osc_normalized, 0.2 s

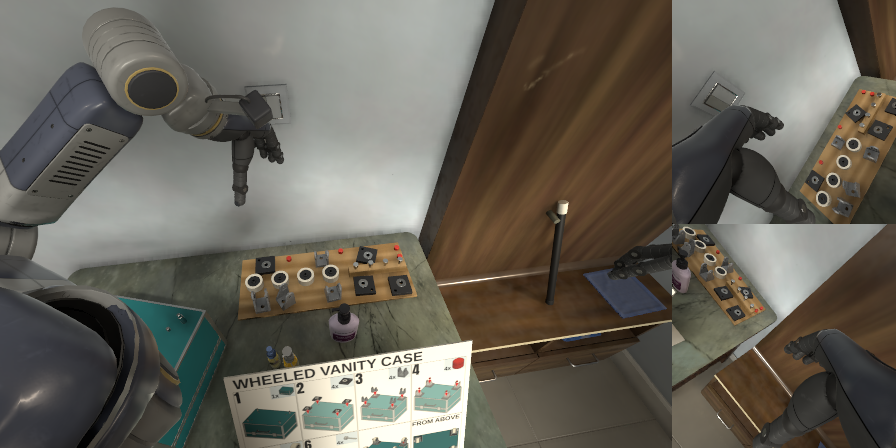R 474 -336 385, 0 0 -100, 64 77 0, 96, tips 15 -12 123, 21 106 124, 4 106 125, -13 107 122, -28 104 102. L 431 289 471, -1 0 -100, -100 0 1, 96, tips 15 12 123, 21 -106 124, 4 -106 125, -13 -107 122, -28 -104 102. Base. Camera 112 30 780, 63 24 -74, 36 -93 0

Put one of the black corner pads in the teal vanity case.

[-0.001, -0.002, 0.000, 0.000, 0.000, 0.000, -1.00, 0.000, 0.000, 0.000, 0.000, 0.000, 0.000, 0.000, 0.000, 0.000, 0.000, 0.000, 0.000, 0.000, 0.000, 0.000, -0.001, -0.002, 0.001, 0.000, 0.000, 0.000, -1.00, 0.000, 0.000, 0.000, 0.000, 0.000, 0.000, 0.000, 0.000, 0.000, 0.000, 0.000, 0.000, 0.000, 0.000, 0.000, 0.064, 0.030, -0.011]
